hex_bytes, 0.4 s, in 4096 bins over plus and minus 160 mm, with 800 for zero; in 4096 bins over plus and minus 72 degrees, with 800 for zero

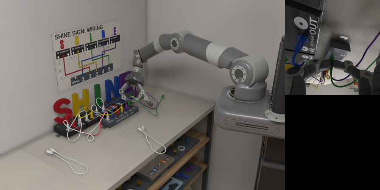R -77 743 1634, -22 82 -53, 93 2 -36, 4, tips 0 -16 159, 30 121 160, 0 11 162, -30 123 158. Base. Camera 804, 0 40 92, 100 1 0

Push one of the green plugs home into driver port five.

7EE8FE7F7800800800FFF800800800800800800800800800800800800800800800
